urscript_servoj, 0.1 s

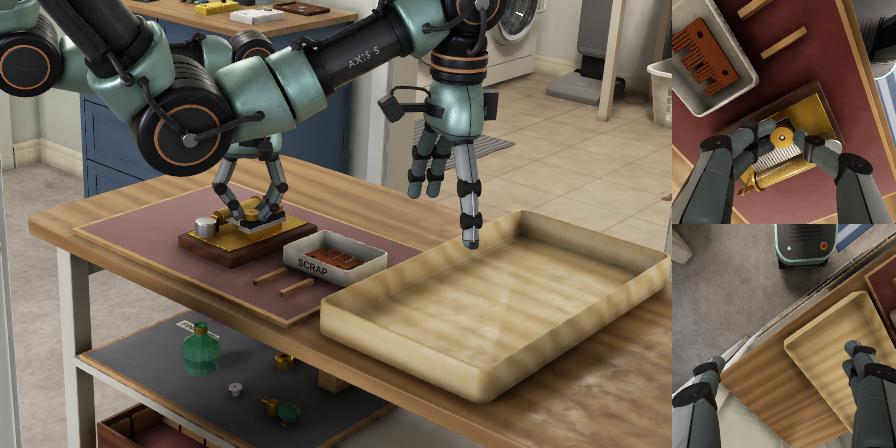R joints 30 -10 87 -10 -117 -89, 564 -184 257, 0 1 -100, 0 100 1, 126, tips 0 -75 146, 12 74 147, -12 74 147. L joints 3 12 90 12 -92 2, 444 300 78, 0 0 -100, -100 -3 0, 17, tips 0 18 145, 12 -16 146, -12 -17 146. Torso joints 889. Base. Camera 124 -1253 693, 26 89 -37, 96 -27 4
servoj([0.5259, -0.1747, 1.5160, -0.1730, -2.0337, -1.5571]) # right
rq_move(0) # right
set_thumb([0.000, -0.075, 0.146]) # right
set_index([0.012, 0.074, 0.147]) # right
set_middle([-0.012, 0.074, 0.147]) # right
servoj([0.0470, 0.2045, 1.5764, 0.2094, -1.6139, 0.0332]) # left
rq_move(221) # left
set_thumb([0.000, 0.018, 0.145]) # left
set_index([0.012, -0.016, 0.146]) # left
set_middle([-0.012, -0.017, 0.146]) # left
set_torso([0.889])
set_base([0.000, 0.000, 0.0000])

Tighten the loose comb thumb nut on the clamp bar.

servoj([0.0456, 0.2077, 1.5770, 0.2108, -1.6125, -0.4391]) # left
rq_move(251) # left
set_thumb([0.000, 0.008, 0.141]) # left
set_index([0.012, -0.009, 0.144]) # left
set_middle([-0.012, -0.008, 0.143]) # left
set_base([0.000, 0.000, -0.0003])
